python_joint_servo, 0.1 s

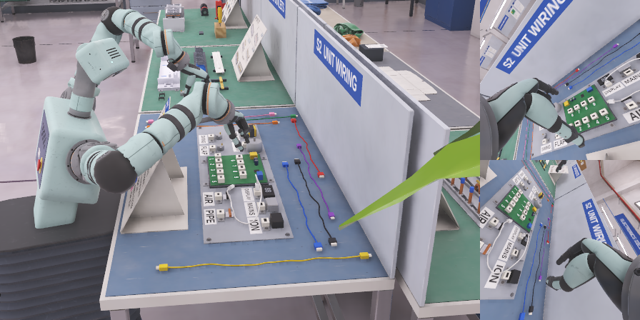R joints 105 117 -61 117 134 -69 -1, 485 -342 1074, 32 -13 -94, 68 72 13, 17, tips 13 19 104, 12 60 105, 6 36 62. L joints 165 46 -105 103 134 -86 108, 467 -12 1102, 0 0 -100, -100 0 0, 61, tips 13 11 103, 13 -89 104, 5 -37 62. Torso joints 122. Base. Camera -5 -1633 1660, 32 85 -42, 93 -35 -2
right.servo_j([1.839, 2.041, -1.061, 2.048, 2.338, -1.203, -0.019])
right.gripper.move(0.017)
right.move_thumb(0.013, 0.019, 0.104)
right.move_index(0.012, 0.060, 0.105)
right.move_middle(0.006, 0.036, 0.062)
left.servo_j([2.888, 0.811, -1.837, 1.793, 2.347, -1.496, 1.885])
left.gripper.move(0.061)
left.move_thumb(0.013, 0.011, 0.103)
left.move_index(0.013, -0.089, 0.104)
left.move_middle(0.005, -0.037, 0.062)
torso.move(0.122)
base.move(0.000, 0.000, 0.000)

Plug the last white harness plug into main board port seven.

right.servo_j([1.837, 2.046, -1.067, 2.044, 2.343, -1.197, -0.033])
right.move_index(0.012, 0.059, 0.105)
right.move_middle(0.005, 0.036, 0.062)
left.servo_j([2.889, 0.802, -1.836, 1.786, 2.350, -1.497, 1.886])
left.move_thumb(0.013, 0.010, 0.103)
left.move_middle(0.005, -0.036, 0.063)
base.move(0.000, 0.009, -0.014)
